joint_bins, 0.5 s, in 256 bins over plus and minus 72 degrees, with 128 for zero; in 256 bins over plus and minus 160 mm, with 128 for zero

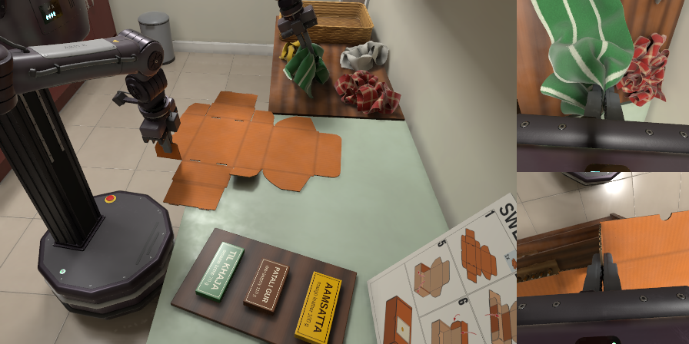R joints 87 45 -104 115 -66 -5 159, 402 -111 49, 0 19 -98, 1 98 19, 2. L joints 99 39 -111 62 -56 -1 33, 715 334 141, 45 5 -89, 88 11 45, 4. Torso joints 734. Base. Camera 753 -792 641, -12 72 -68, 98 18 1

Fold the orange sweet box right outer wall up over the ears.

128 128 128 128 128 128 128 0 129 128 130 134 125 124 133 0 128 128 128 128
